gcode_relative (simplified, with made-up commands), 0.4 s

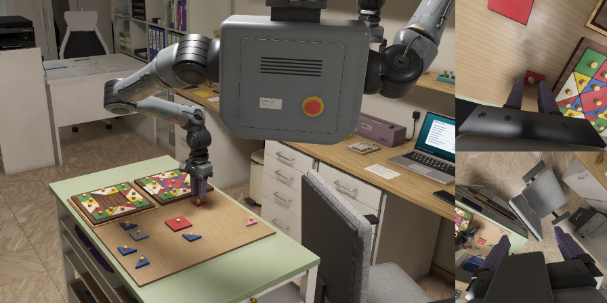R 496 -219 531, 0 0 -100, 0 -100 0, 94. L 358 311 58, 0 1 -100, 57 82 0, 30. Base. Camera -1138 -34 866, 91 15 -39, 17 -99 2

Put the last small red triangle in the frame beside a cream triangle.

T2 G91 G1 X0.0 Y0.6 Z-23.6 A0.0 B0.0 C0.0 S0.3
